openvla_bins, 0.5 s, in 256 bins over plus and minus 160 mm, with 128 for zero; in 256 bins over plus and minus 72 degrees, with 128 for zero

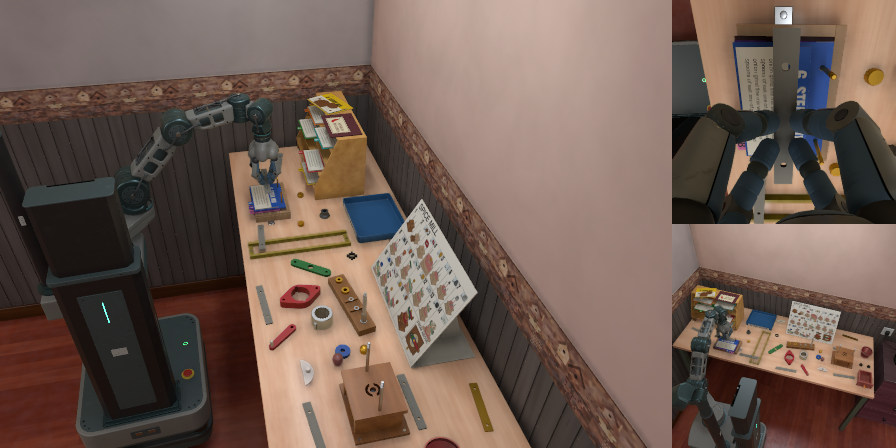R -252 -165 1954, -1 79 61, 85 33 -41, 19, tips 0 -18 159, 20 0 158, 0 19 159, -20 0 158. Base. Camera 1184, 1 -79 -61

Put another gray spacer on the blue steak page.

157 132 131 128 127 128 6 128 128 128 128 128 128 128 128 128 128 128 128 128 128 128
